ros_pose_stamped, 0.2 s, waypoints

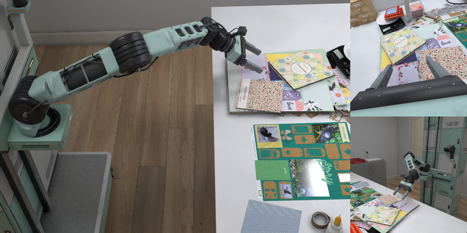R 959 124 88, 82 -1 -58, -1 -100 0, 89. Camera 784 -1249 1220, -7 70 -71, 100 4 -6
pose: {position: {x: 0.9593, y: 0.1237, z: 0.0877}, orientation: {x: 0.888, y: -0.007, z: 0.460, w: 0.003}}
gripper: {position: 0.0893}

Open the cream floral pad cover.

pose: {position: {x: 0.9764, y: 0.1163, z: 0.0695}, orientation: {x: 0.888, y: -0.007, z: 0.460, w: 0.005}}
gripper: {position: 0.0493}
